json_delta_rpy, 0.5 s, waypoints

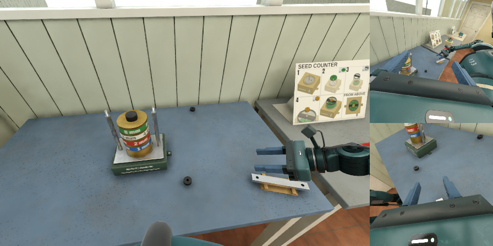R 393 -288 131, 46 75 -47, 85 -52 0, 56. L 239 271 491, 50 -85 -16, -86 -50 -3, 110. Base. Head -8 40. Camera 113 -12 546, 76 -11 -64, -14 -99 0

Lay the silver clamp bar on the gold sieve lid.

{"right": {"position": {"x": -36.9, "y": -123.0, "z": -56.6}, "rotation": {"roll": -12.4, "pitch": 8.2, "yaw": 10.8}}, "left": {"position": {"x": 0.1, "y": 0.0, "z": 0.0}}, "base": {"forward": 0.3, "left": 0.0, "turn_left": 0.0}}
